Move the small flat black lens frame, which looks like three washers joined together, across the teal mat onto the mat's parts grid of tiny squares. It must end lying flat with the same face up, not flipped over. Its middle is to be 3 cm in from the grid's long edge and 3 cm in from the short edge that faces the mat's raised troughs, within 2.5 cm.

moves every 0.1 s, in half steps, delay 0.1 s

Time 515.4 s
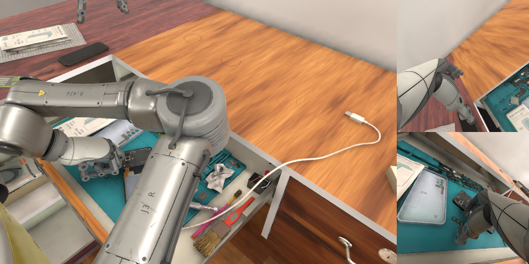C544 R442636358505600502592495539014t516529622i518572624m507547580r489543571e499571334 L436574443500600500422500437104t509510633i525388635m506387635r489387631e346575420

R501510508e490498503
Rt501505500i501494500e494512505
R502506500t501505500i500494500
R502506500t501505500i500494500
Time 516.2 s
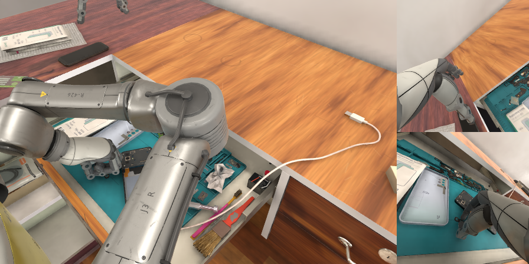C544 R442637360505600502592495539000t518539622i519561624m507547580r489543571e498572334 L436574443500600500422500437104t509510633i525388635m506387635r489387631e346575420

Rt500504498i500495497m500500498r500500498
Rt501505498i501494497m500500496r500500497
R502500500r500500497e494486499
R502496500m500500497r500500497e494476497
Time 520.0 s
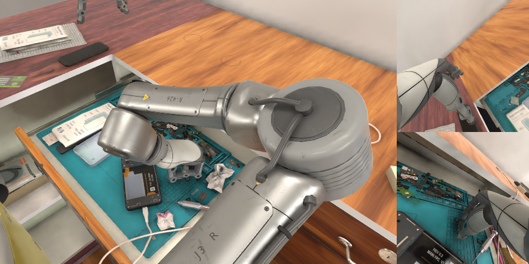C544 R491636357505600502592495539000t518538623i519562624m507548570r489545562e531551304 L436574443500600500422500437104t509510633i525388635m506387635r489387631e346575420

R491476495t499492500i499509500m500499508r500499506
R477462488t499490500i499510500m500500506r500499506
R460448482t498489500i498511500m500500504
R443440476t498488500i498511500m500500502r500500503
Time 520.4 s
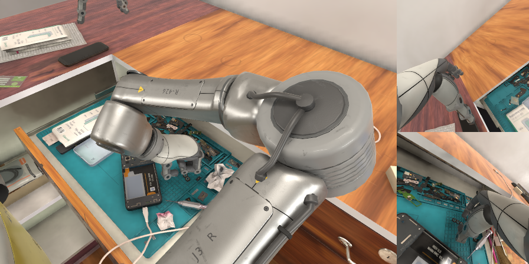C544 R489631356505600502592495539012t516530623i518571624m507547578r489544568e529548303 L436574443500600500422500437104t509510633i525388635m506387635r489387631e346575420

R433442473m500500502
R441454474r500500501
R456470480i500502499
R479486490
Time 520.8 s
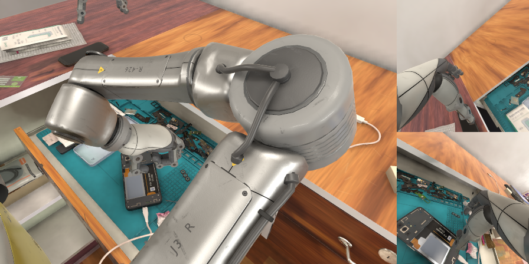C544 R476619350505600502592494539029t514519623i516582624m507547580r489544571e522539304 L436573443500600500422500437104t509510633i525388635m506387635r489387631e346575420

hold
R502502500
hold
hold
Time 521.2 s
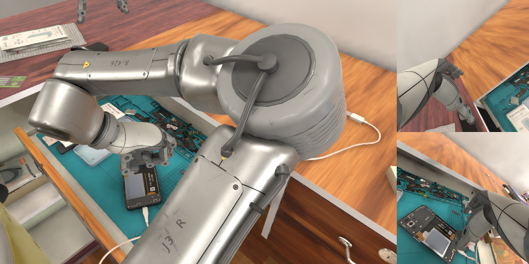C544 R473617349505600502592495539030t514519623i516583623m507547580r489544571e520538305 L436574443500600500422500437104t509510633i525388635m506387635r489387631e346575420

hold
hold
hold
hold
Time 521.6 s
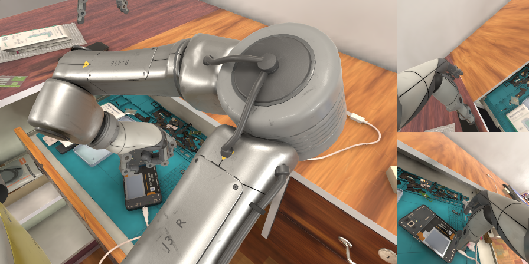C544 R473617349505600502592495539030t514519623i516583623m507547580r489544571e520538305 L436574443500600500422500437104t509510633i525388635m506387635r489387631e346575420

hold
hold
hold
hold
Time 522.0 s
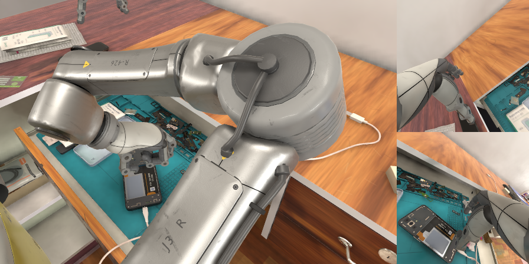C544 R473617349505600502592495539030t514519623i516583623m507547580r489544571e520538305 L436574443500600500422500437104t509510633i525388635m506387635r489387631e346575420

done
